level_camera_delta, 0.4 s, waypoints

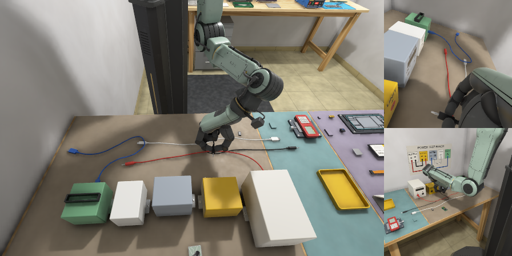R 84 502 330, 5 96 -26, -96 12 24, 0, tips 22 43 128, 26 66 131, 8 54 76, -14 51 67. Base. Camera 564, 2 76 65, 100 -3 0

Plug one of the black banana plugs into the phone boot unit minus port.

R527524485501475511500t502508497i500493496m500500500r500500500 B500500500
